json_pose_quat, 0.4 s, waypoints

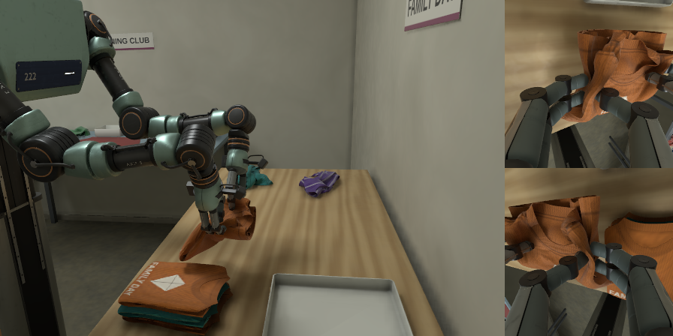R 567 -63 184, 0 45 -89, 0 -89 -45, 0, tips 0 -9 143, 12 8 145, -12 9 145. L 566 60 183, 0 -45 -89, 0 -89 45, 1, tips 0 9 143, 12 -9 145, -12 -9 145. Base. Camera 851 -868 565, -23 93 -28, 97 23 -3
{"right": {"position": [0.567, -0.063, 0.184], "rotation": [0.232, -0.973, 0.000, 0.001], "gripper": 0.000, "thumb": [0.000, -0.009, 0.143], "index": [0.012, 0.008, 0.145], "middle": [-0.012, 0.009, 0.145]}, "left": {"position": [0.566, 0.060, 0.183], "rotation": [0.233, 0.972, -0.002, -0.002], "gripper": 0.001, "thumb": [0.000, 0.009, 0.143], "index": [0.012, -0.009, 0.145], "middle": [-0.012, -0.009, 0.145]}, "base": [0.000, 0.000, 0.000]}

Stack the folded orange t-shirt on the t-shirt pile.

{"right": {"position": [0.567, -0.065, 0.185], "thumb": [0.000, 0.010, 0.133], "index": [0.012, -0.007, 0.138], "middle": [-0.012, -0.007, 0.138]}, "left": {"position": [0.566, 0.059, 0.183], "gripper": 0.000, "thumb": [0.000, -0.010, 0.132], "index": [0.012, 0.006, 0.138], "middle": [-0.012, 0.006, 0.138]}, "base": [-0.043, -0.087, 0.023]}
